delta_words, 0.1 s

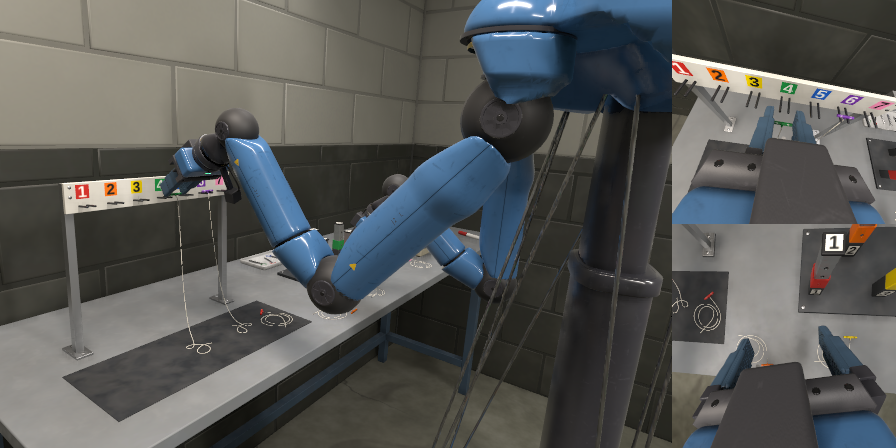R 52 342 1141, -49 85 21, 39 0 92, 94. L -322 145 906, -67 56 49, 59 0 81, 29. Base. Camera 469, 1 22 98, 100 -5 0

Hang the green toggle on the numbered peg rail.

R right 0 L left 17 down 3 away 14 tipaway 0 close 6 B500500500
